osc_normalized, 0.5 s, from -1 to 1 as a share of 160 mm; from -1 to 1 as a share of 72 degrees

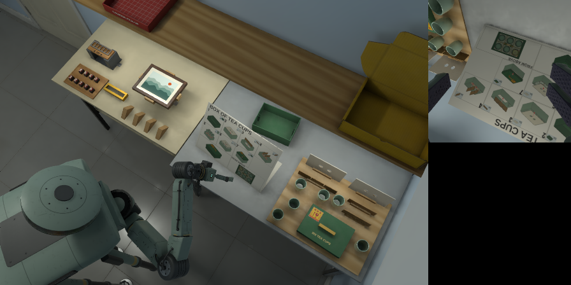R 667 -83 257, 56 -10 -82, -43 82 -39, 120. Base. Camera 494 -540 1763, 14 37 -92, 87 -49 -7

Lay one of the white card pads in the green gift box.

[0.000, 0.000, 0.000, 0.000, 0.000, 0.000, -1.00, 0.440, -0.606, 0.055]
